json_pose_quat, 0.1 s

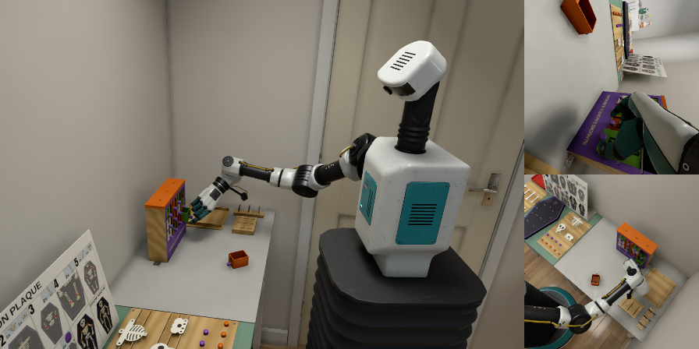R 541 -501 100, 70 -8 -71, 12 99 0, 34, tips 15 13 124, 15 80 125, 6 44 74, -10 40 66, -22 39 59. Base. Camera 391 795 831, -7 -92 -39, -100 5 5
{"arm": {"position": [0.541, -0.501, 0.100], "rotation": [0.381, 0.054, 0.923, -0.022], "gripper": 0.034, "thumb": [0.015, 0.013, 0.124], "index": [0.015, 0.080, 0.125], "middle": [0.006, 0.044, 0.074], "ring": [-0.010, 0.040, 0.066], "little": [-0.022, 0.039, 0.059]}, "base": [0.000, 0.000, 0.000]}

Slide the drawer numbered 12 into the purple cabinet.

{"arm": {"position": [0.549, -0.484, 0.094], "rotation": [0.381, 0.039, 0.924, -0.015], "middle": [0.006, 0.043, 0.074], "little": [-0.021, 0.039, 0.060]}}
